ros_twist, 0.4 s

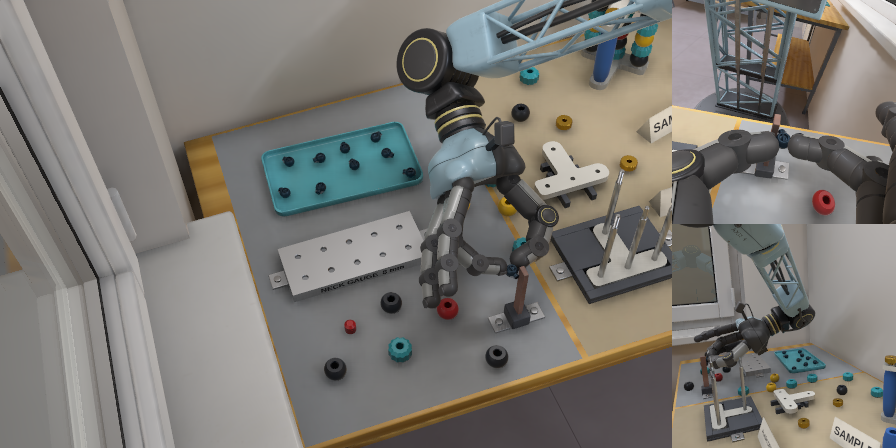R 500 207 873, -92 -7 -39, -14 98 16, 7, tips 0 -17 158, 30 95 176, 0 14 161, -30 95 176. Base. Camera -47 462 1715, 62 -6 -78, -19 -98 -8

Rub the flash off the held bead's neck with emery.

twist: {linear: {x: -0.002, y: -0.005, z: -0.043}, angular: {x: 0.00, y: 0.00, z: 0.00}}
gripper: {position: 0.000}
thumb: {thumb_x: 0.000, thumb_y: 0.000, thumb_z: 0.000}
index: {index_x: 0.000, index_y: 0.000, index_z: 0.000}
middle: {middle_x: 0.000, middle_y: 0.000, middle_z: 0.000}
ring: {ring_x: 0.000, ring_y: 0.000, ring_z: 0.000}
cmd_vel: {linear: {x: 0.000, y: 0.000}, angular: {z: 0.000}}
